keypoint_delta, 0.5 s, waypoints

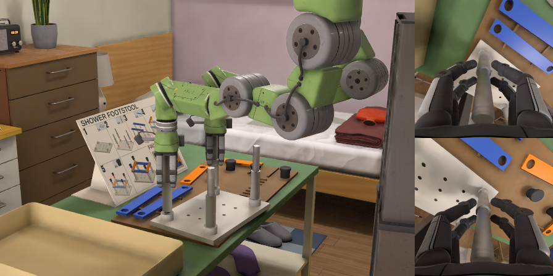R 28 599 1770, 0 100 0, -6 0 100, 25, tips 18 -20 147, 18 20 147, -18 20 147, -18 -20 147. L -109 595 1569, 0 100 0, -1 0 100, 25, tips 18 20 147, 18 -20 147, -18 -20 146, -18 20 146. Base. Camera 741, 0 29 96, 100 -1 0

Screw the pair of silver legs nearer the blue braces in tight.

R500500500499499511501499487t500507500i500493500m500493500r500507500 L497500499499499488499500515t500491500i500507500m500506500r500494500 B500500500
